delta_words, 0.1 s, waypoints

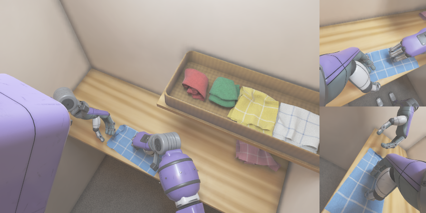R -109 923 316, 0 100 0, -85 0 52, 46, tips 15 16 124, 21 78 125, 4 78 125, -13 78 122. L -253 866 362, 20 73 -65, -50 -50 -71, 37, tips 15 -21 124, 21 -73 125, 4 -73 125, -13 -73 122. Base. Camera 1748, -4 87 49, 100 5 0

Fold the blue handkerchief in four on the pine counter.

R down 8 tipaway 0 open 1t500500500i500500500m500500500r500500500 L right 1 down 1 away 3 tipaway 4 cw 9 tipright 3 close 1t499499500i500500500m500501500r500501500 B500500500
